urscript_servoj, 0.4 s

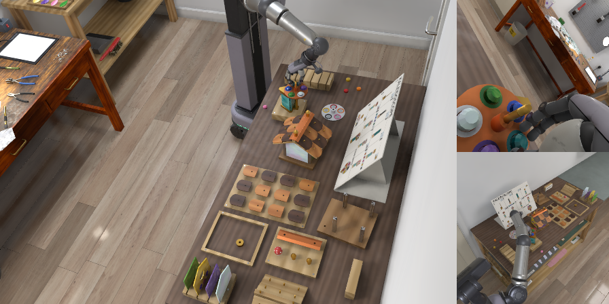R joints 127 37 14 52 -58 -104 140, 466 -460 157, 0 0 -100, -89 -46 0, 18, tips 13 23 105, 20 54 105, 5 54 106, -8 36 47. Torso joints 736. Base. Camera 1224 -1727 1527, -45 46 -77, 81 57 -13
servoj([2.2202, 0.6439, 0.2380, 0.9136, -1.0092, -1.8202, 2.4385])
rq_move(197)
set_thumb([0.013, 0.023, 0.105])
set_index([0.020, 0.054, 0.105])
set_middle([0.005, 0.054, 0.106])
set_ring([-0.008, 0.036, 0.047])
set_torso([0.736])
set_base([0.000, 0.000, 0.0000])

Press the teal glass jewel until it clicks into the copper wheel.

servoj([2.2973, 0.6719, 0.2039, 0.9808, -1.0273, -1.8211, 2.4412])
rq_move(163)
set_thumb([0.013, 0.018, 0.105])
set_index([0.020, 0.061, 0.105])
set_middle([0.005, 0.060, 0.106])
set_ring([-0.008, 0.034, 0.052])
